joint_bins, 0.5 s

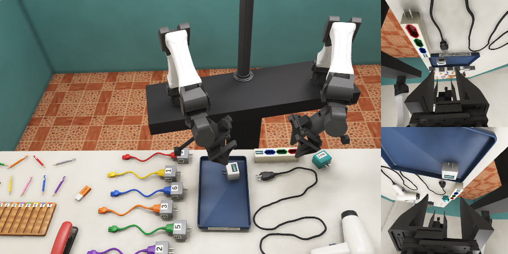R joints 7 15 99 53 52 -75, 424 -186 136, 9 63 -77, -99 9 -5, 75. L joints 23 31 77 54 49 -64, 455 49 141, -3 -69 -72, 100 -5 0, 50. Camera 1106 -318 1028, -68 4 -73, 14 99 -8

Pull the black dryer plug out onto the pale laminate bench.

126 128 125 146 126 122 254 128 128 128 128 128 128 170
